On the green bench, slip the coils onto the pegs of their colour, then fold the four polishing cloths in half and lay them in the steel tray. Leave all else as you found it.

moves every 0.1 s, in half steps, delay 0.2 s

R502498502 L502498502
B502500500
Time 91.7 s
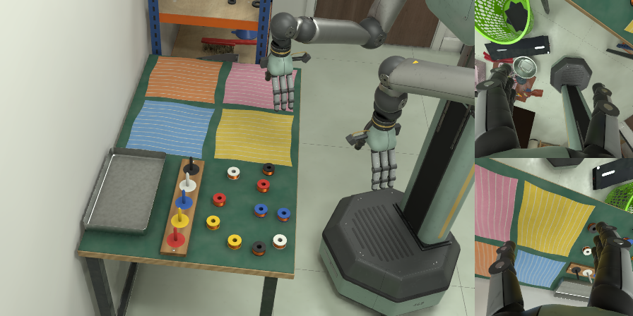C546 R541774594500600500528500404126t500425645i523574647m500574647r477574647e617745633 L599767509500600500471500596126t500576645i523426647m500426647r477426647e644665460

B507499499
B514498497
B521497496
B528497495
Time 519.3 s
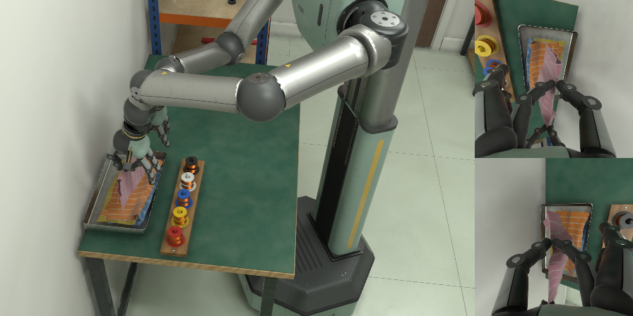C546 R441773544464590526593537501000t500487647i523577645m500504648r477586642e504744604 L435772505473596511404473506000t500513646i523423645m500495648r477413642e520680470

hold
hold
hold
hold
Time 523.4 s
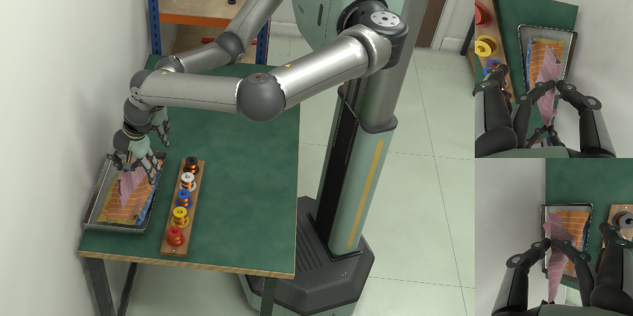C546 R441773544464590526593537501000t500486647i523577645m500502647r477586642e504744604 L435772505473596511404473506000t500513646i523423645m500495648r477413642e520680470

R474498506 L478500505501500508500
R470500508502500502500 L472500508503500510500
R470498508502498504500 L470500508503500512500
R470498508500498504500 L472502508503498512500
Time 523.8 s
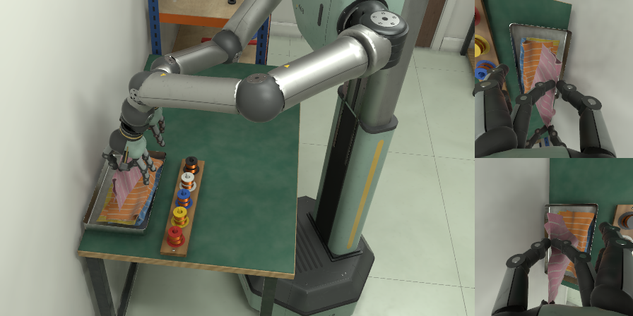C546 R436773545463589527593538501000t500486647i523577645m500502647r477586642e501741604 L430772506468594512406467506000t500513646i523423645m500495648r477413642e519682471

R472500508 L476502508503498512500
R472500508500500504500 L476502506501500510500
R472502508 L476502506501500510500
R474504506500498502500 L478504507501500508500
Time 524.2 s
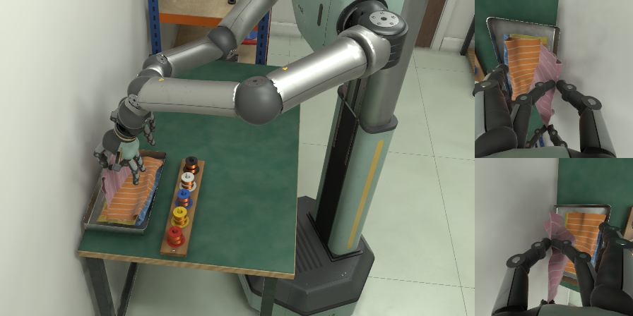C546 R429773546461588527591540502000t500487647i523577645m500502647r477586642e497738605 L424773507460591513409459504000t500513646i523423645m500495648r477413642e519684472

R478504505500498502500 L482506505500500506500
R480506505500500504500 L482508505
R484510505 L484510505500498504500
R484510505500498502500 L484510503
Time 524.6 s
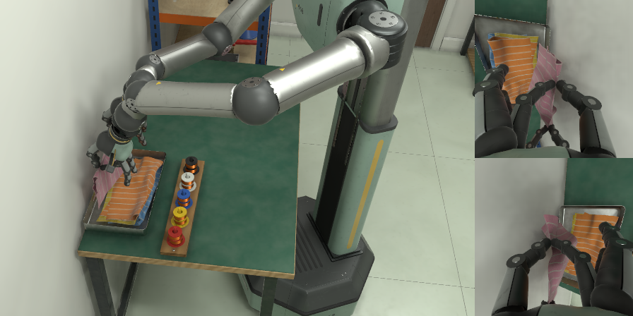C546 R423775547459587528591542503000t500487647i523577645m500502647r477586642e494736605 L419775508456589514411455504000t500513646i523423645m500495648r477413642e517686474

R486510503500498504500 L488512503500500504500
R490512503 L490512503
R496514502 L494514502
R498514502 L496512504
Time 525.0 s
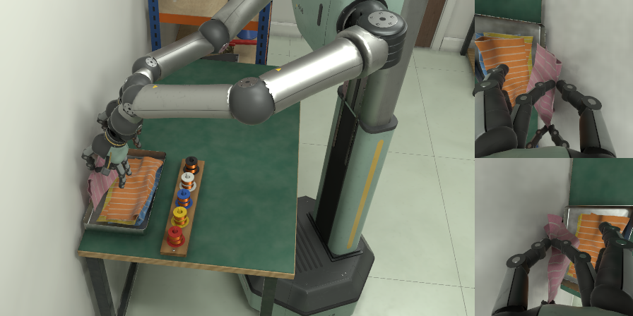C546 R420778547457586528590544503000t500487647i523577645m500502647r477586642e493734606 L415778509454588514412453503000t500513646i523423645m500495648r477413642e516689477

R500514502 L500512502
R502512502 L504512502
R506512502 L508512501
R508510501498500498500 L510512501
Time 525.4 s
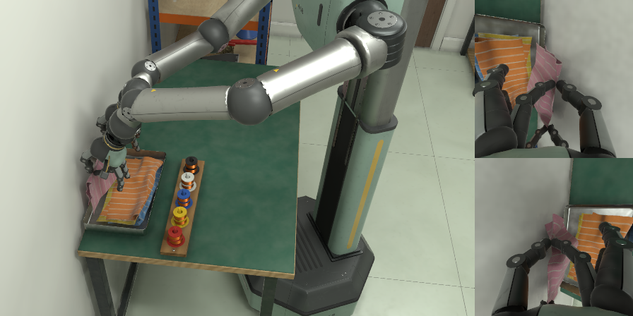C546 R419781547457586528590544503000t500487647i523577645m500502647r477586642e492734606 L415781509454588514412453504000t500513646i523423645m500495648r477413642e515691479

R512508501 L512508499500500498500
R516508499500500496500 L516506499500500496500
R520506501500502496500 L518504501500500496500
R520504501500502496500 L518504501500500496500
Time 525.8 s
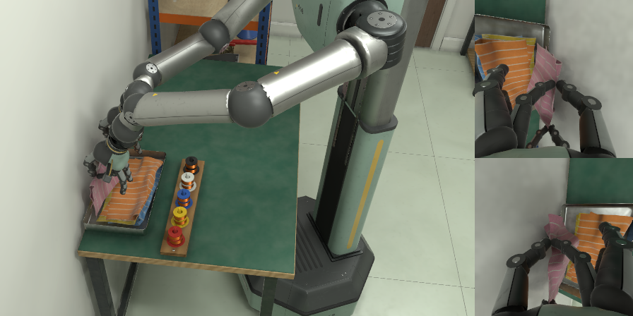C546 R421784547459587527591542503000t500487647i523577645m500502647r477586642e494735606 L417784508455589513411455504000t500513646i523423645m500495648r477413642e516692478

R518504501 L518504499500502496500
R518504501500500496500 L520504501500502496500
R518504501 L520504501500500496500
R518504499500502496500 L518504499500500496500
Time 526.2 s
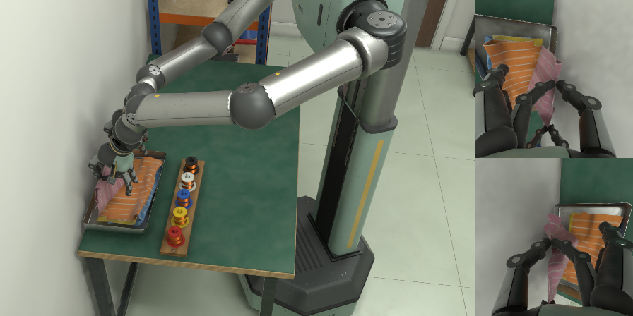C546 R425785546461588527592540502000t500487647i523577645m500502647r477586642e496737606 L420785508458590514410457504000t500513646i523423645m500495648r477413642e517692476

R518504501 L518504499500500496500
R518506501500502496500 L520506501498500496500
R518508501 L518506501498500496500
R518506499500500496500 L516506501500500496500
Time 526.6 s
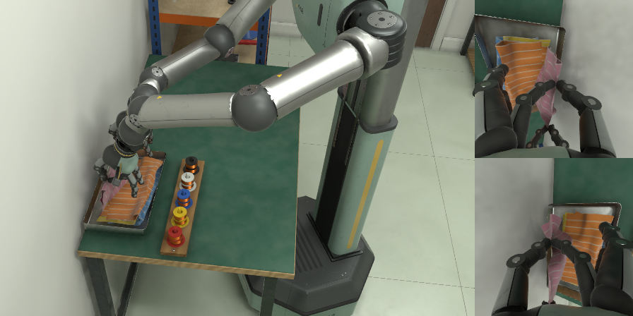C546 R429786546464589528593538501000t500487647i523577645m500502647r477586642e497738605 L424787508461591514409460504000t500513646i523423645m500495648r477413642e518692475

R516506501 L516506501
R514504501500500498500 L514504501500502498500
L510502499
L504500500500500498500
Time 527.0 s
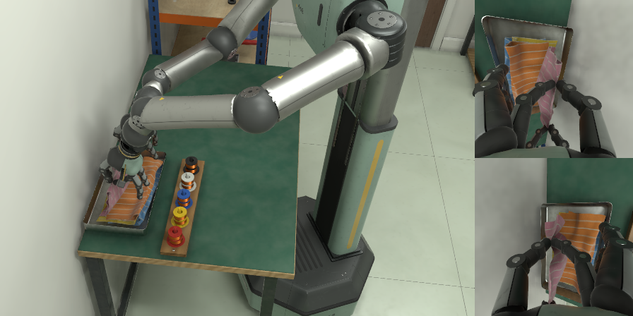C546 R432788546466590528594535501000t500487647i523577645m500502647r477586642e499740605 L427788508463592513408462505000t500513646i523423645m500495648r477413642e519692474

L502498502
hold
hold
R502498502
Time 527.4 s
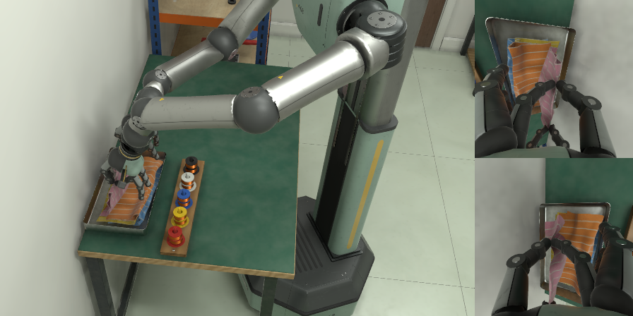C546 R432788546466590528594535501000t500487647i523577645m500502647r477586642e499740605 L428789508464592513407463505000t500513646i523423645m500495648r477413642e519692474

hold
L504496500
hold
hold
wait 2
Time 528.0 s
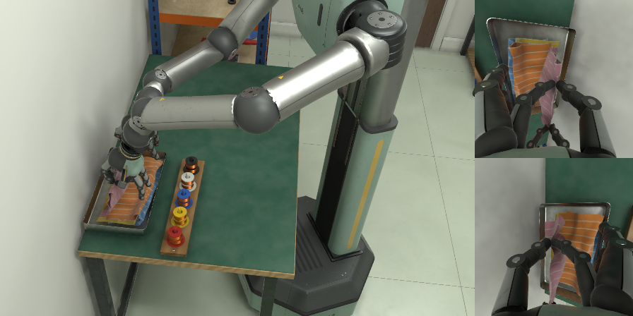C546 R432788546466590528594535501000t500487647i523577645m500502647r477586642e499740605 L428788507464592513407463505000t500513646i523423645m500495648r477413642e519692474

hold
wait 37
R498500502 L496498502500500502500
R492500505 L490498503
R490500505502500502500 L488500505500500502500
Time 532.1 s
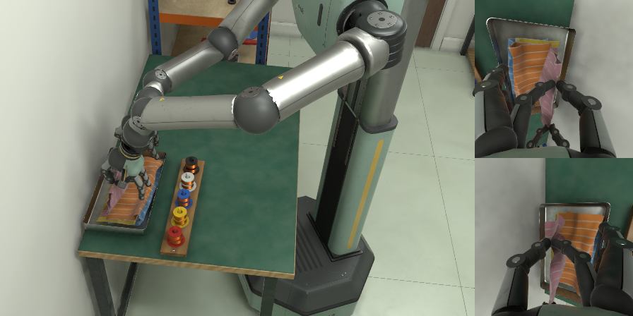C546 R432789546466590528594535501000t500487647i523577645m500502647r477586642e499740605 L427788507463592513407463505000t500513646i523423645m500495648r477413642e519692474

R488500505504500502500 L488500505
R490500503 L488498505500500504500
R492500503502500500500 L488498505
R494504502 L490500503498498502500
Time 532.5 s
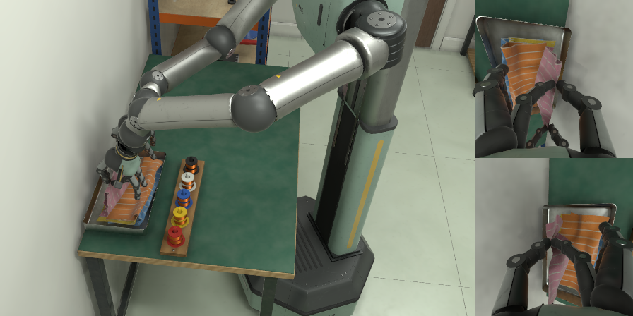C546 R429789546466589530593536501000t500487647i523577645m500502647r477586642e497738604 L424789508462591514408461505000t500513646i523423645m500495648r477413642e517693476

R496506502 L490502503
R498506504 L494506504
R502506504500500498500 L500508504
R506508502 L504508502500500498500
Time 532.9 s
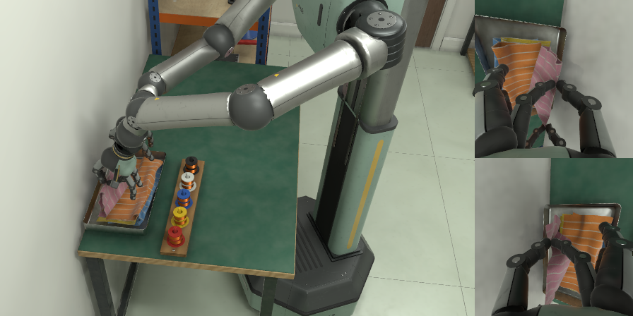C546 R428791546466589530594535502000t500487647i523577645m500502647r477586642e496737604 L422790508461591513408460504000t500513646i523423645m500495648r477413642e516694479

R508506499500500498500 L506508500
R508506501500502496500 L508506499500500498500
R508504501500502496500 L510506501500502496500
R508504501500502496500 L512506501500502494500
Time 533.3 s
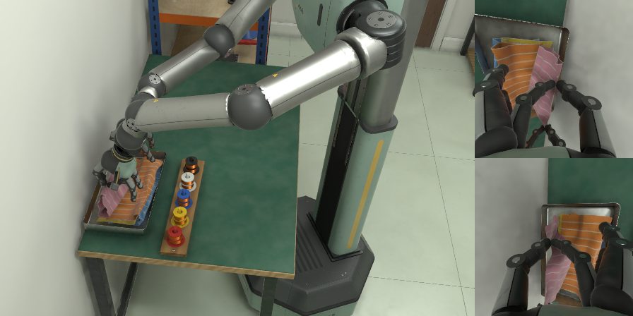C546 R429792546467590530594534502000t500487647i523577645m500502647r477586642e497737603 L422792508462592513408461504000t500513646i523423645m500495648r477413642e516695479

R510506501500500496500 L512506501
R510506501500500496500 L512506501500500496500
R508504501 L510504501500500496500
L506500502
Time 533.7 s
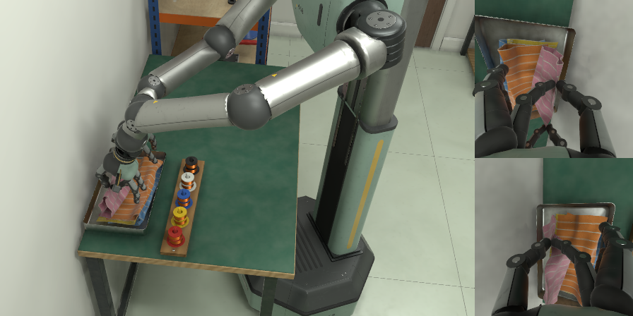C546 R431794546471591531595530501000t500487647i523577645m500502647r477586642e498737602 L424794508466593513406465505000t500513646i523423645m500495648r477413642e515695480

R502498502
hold
hold
hold
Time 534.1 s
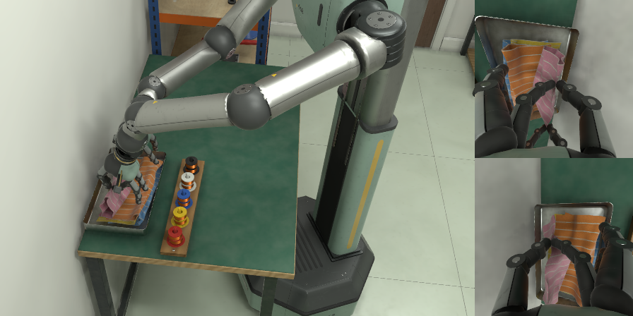C546 R431795546471591531595530500000t500487647i523577645m500502647r477586642e498737602 L425794508467593513406466505000t500513646i523423645m500495648r477413642e515695480

hold
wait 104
R502490502 L504492502
R502484502502500500500 L504484502500500498500
R502478502 L502476500502500498500
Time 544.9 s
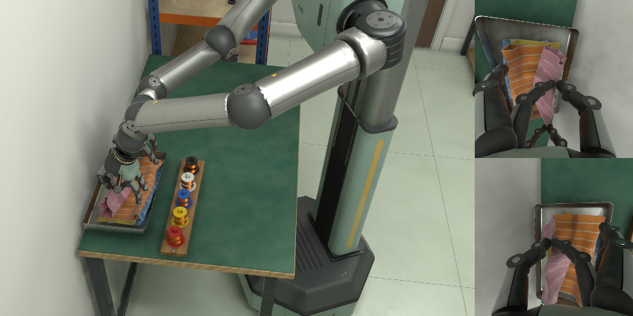C546 R431795546471591531595530500000t500487647i523577645m500502647r477586642e498737602 L425794508467593513406466505000t500513646i523423645m500495648r477413642e515695480

R502474504502502500500 L502472500502500498500
R502474504504502500500 L502472500502500498500
R502474502504500500500 L502474502502500498500
R502474502504500500500 L504474500502500498500
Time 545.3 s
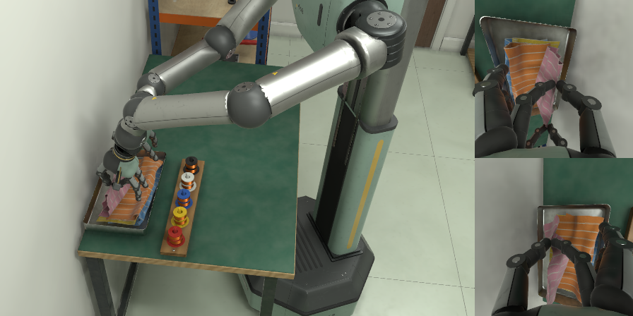C546 R431790546472590532595530500000t500487647i523577645m500502647r477586642e498736601 L425789508468594514406467505000t500513646i523423645m500495648r477413642e515692479

R504474504504500500500 L504472500502500496500
R504474502 L504474502
R504476502 L504476502500502498500
R504478502 L504476502500502498500
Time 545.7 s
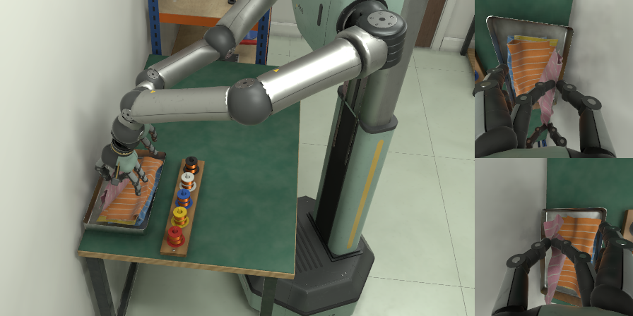C546 R431785546472589535596530501000t500487647i523577645m500502647r477586642e497736600 L425784507470594516405469504000t500513646i523423645m500495648r477413642e515690479

R506478504 L504476502500500498500
R506478504 L504478502500500496500
R504480502502500500500 L506478500
R504482502 L504480502500500498500
